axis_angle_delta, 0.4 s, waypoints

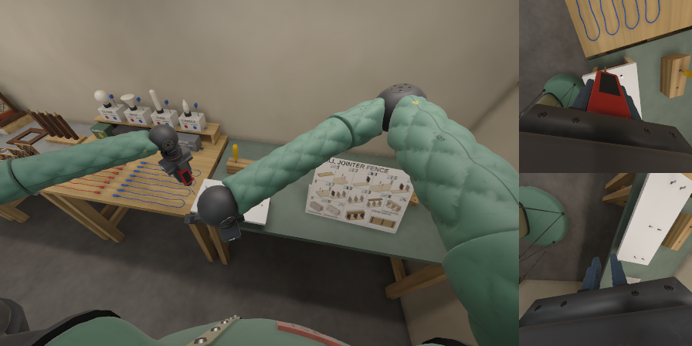R 421 114 313, 26 0 -97, 89 39 24, 18. L 658 354 267, 9 -1 -100, 81 -58 8, 42. Base. Camera 144 12 869, 67 4 -74, 7 -100 0

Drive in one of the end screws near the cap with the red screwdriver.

right position: 0.0 0.0 0.0; rotation: 0.02 1.00 -0.01 0.1
left position: -0.4 -0.7 2.6; gripper: 3.2
base: 0.0 0.0 0.0
